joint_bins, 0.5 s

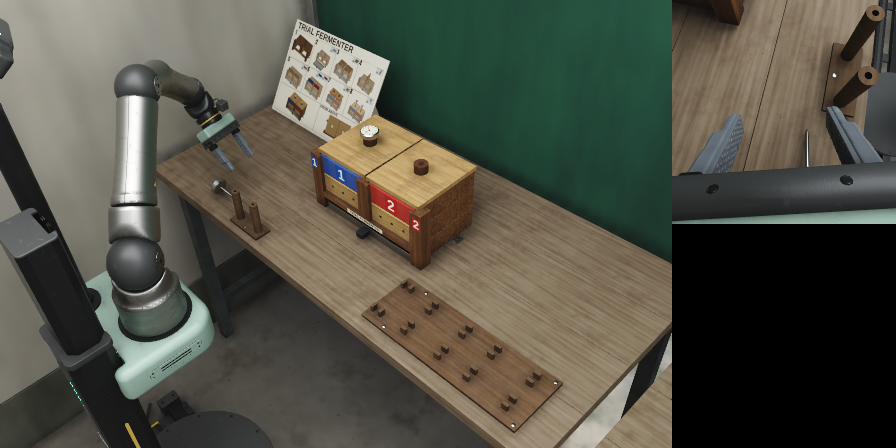R joints -47 46 -3 83 -30 78 131, 488 292 116, 12 -62 -78, -96 -28 8, 74. Torso joints 504. Base. Camera -271 -1111 1234, 45 60 -66, 74 -66 -9

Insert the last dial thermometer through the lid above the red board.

95 161 122 102 130 155 173 170 128 128 128 128
